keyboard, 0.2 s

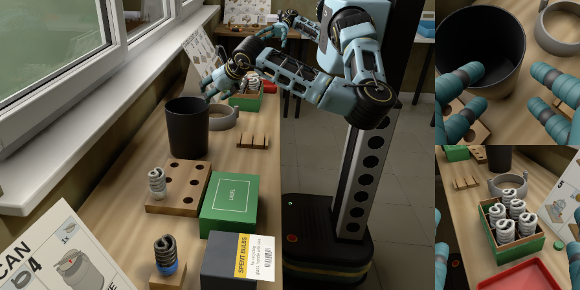R 244 373 1596, -53 30 -79, -83 0 56, 112, tips 19 -66 131, 19 66 131, -19 66 131, -19 -66 131. L -12 382 960, -41 70 58, 84 4 54, 38, tips 19 27 131, 19 -28 131, -19 -27 131, -19 27 131. Base. Camera 1373, 0 51 86, 100 0 0

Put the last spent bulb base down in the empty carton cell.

L> a18 r5 s42 q8
